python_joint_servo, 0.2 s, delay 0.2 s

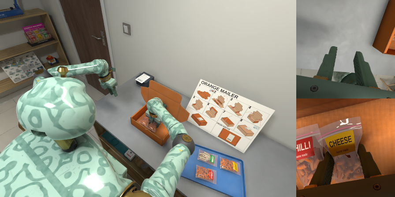R joints 83 5 -90 68 100 -96 96, 548 5 843, 10 1 -100, -4 -100 -1, 41. L joints 98 65 -85 107 126 -98 70, 489 299 999, 11 -21 -97, -3 -98 21, 30. Torso joints 299. Base. Camera 51 -277 1657, 58 40 -71, 59 -81 2
right.servo_j([1.451, 0.085, -1.575, 1.183, 1.749, -1.673, 1.670])
right.gripper.move(0.041)
left.servo_j([1.708, 1.138, -1.478, 1.868, 2.195, -1.707, 1.229])
left.gripper.move(0.030)
torso.move(0.299)
base.move(0.000, 0.000, 0.000)

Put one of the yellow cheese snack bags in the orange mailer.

right.servo_j([1.451, 0.084, -1.574, 1.180, 1.750, -1.674, 1.669])
right.gripper.move(0.066)
